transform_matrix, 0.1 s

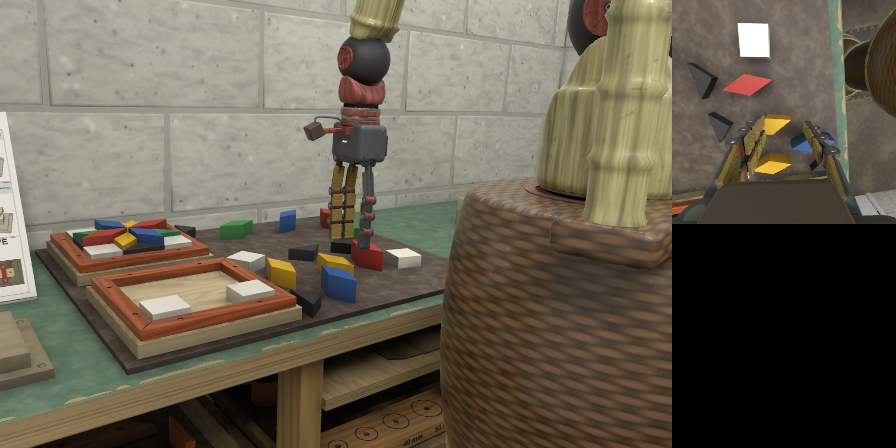R 453 -32 953, 0 2 -100, -94 33 1, 62. Base. Camera -138 673 1186, 65 -73 -23, -74 -67 5
matrix: -0.332 -0.943 -0.001 0.453 -0.943 0.332 0.019 -0.032 -0.018 0.007 -1.000 0.953; gripper: 0.062
base: 0.000 0.000 0.000

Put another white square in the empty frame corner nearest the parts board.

matrix: -0.357 -0.934 -0.001 0.451 -0.934 0.357 0.009 -0.102 -0.008 0.004 -1.000 0.953
